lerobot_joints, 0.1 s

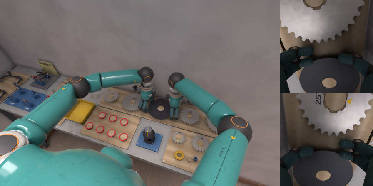R joints 79 38 -69 76 80 -86 -137, 528 -123 7, -1 -1 -100, -98 -18 1, 46, tips 0 -32 129, 12 30 131, -12 32 131. L joints 85 24 -73 65 -99 85 46, 529 25 6, -1 1 -100, 98 -19 -1, 46, tips 0 31 130, 12 -30 130, -12 -32 131. Torso joints 483. Base. Camera 12 -206 749, 59 31 -74, 36 -93 -10
{"right_j1.pos": 78.7, "right_j2.pos": 38.4, "right_j3.pos": -68.7, "right_j4.pos": 76.5, "right_j5.pos": 79.6, "right_j6.pos": -86.0, "right_j7.pos": -137.1, "right_grip.pos": 36, "right_thumb_x.pos": 0.0, "right_thumb_y.pos": -31.9, "right_thumb_z.pos": 129.2, "right_index_x.pos": 11.5, "right_index_y.pos": 30.4, "right_index_z.pos": 130.6, "right_middle_x.pos": -11.5, "right_middle_y.pos": 31.6, "right_middle_z.pos": 130.6, "left_j1.pos": 85.1, "left_j2.pos": 24.2, "left_j3.pos": -72.9, "left_j4.pos": 64.5, "left_j5.pos": -98.7, "left_j6.pos": 84.8, "left_j7.pos": 45.8, "left_grip.pos": 36, "left_thumb_x.pos": 0.0, "left_thumb_y.pos": 31.4, "left_thumb_z.pos": 129.5, "left_index_x.pos": 11.5, "left_index_y.pos": -30.4, "left_index_z.pos": 130.5, "left_middle_x.pos": -11.5, "left_middle_y.pos": -32.1, "left_middle_z.pos": 130.6, "t1.pos": 482.6, "forward.pos": 0.0, "left.pos": 0.0, "turn_left.pos": 0.0}

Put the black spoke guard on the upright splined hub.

{"right_j1.pos": 78.9, "right_j2.pos": 38.1, "right_j3.pos": -68.7, "right_j4.pos": 76.4, "right_j5.pos": 79.6, "right_j6.pos": -86.0, "right_j7.pos": -137.0, "right_grip.pos": 36, "right_thumb_x.pos": 0.0, "right_thumb_y.pos": -31.1, "right_thumb_z.pos": 129.8, "right_index_x.pos": 11.5, "right_index_y.pos": 30.3, "right_index_z.pos": 131.2, "right_middle_x.pos": -11.5, "right_middle_y.pos": 30.5, "right_middle_z.pos": 130.6, "left_j1.pos": 85.3, "left_j2.pos": 23.7, "left_j3.pos": -72.8, "left_j4.pos": 64.2, "left_j5.pos": -98.6, "left_j6.pos": 84.7, "left_j7.pos": 45.7, "left_grip.pos": 36, "left_thumb_x.pos": 0.0, "left_thumb_y.pos": 31.5, "left_thumb_z.pos": 129.6, "left_index_x.pos": 11.5, "left_index_y.pos": -30.7, "left_index_z.pos": 130.6, "left_middle_x.pos": -11.5, "left_middle_y.pos": -30.7, "left_middle_z.pos": 130.6, "t1.pos": 482.2, "forward.pos": 0.0, "left.pos": 0.0, "turn_left.pos": 0.0}
